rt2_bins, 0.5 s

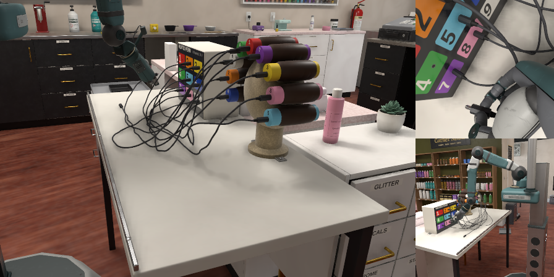R 541 254 111, 47 78 -41, 30 -58 -75, 1, tips 18 34 107, 18 55 109, 7 45 63. Camera 254 -1036 370, 34 87 -36, 93 -36 2

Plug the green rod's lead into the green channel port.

0 171 123 128 147 155 81 255 127 132 125 129 124 124 128 128 128
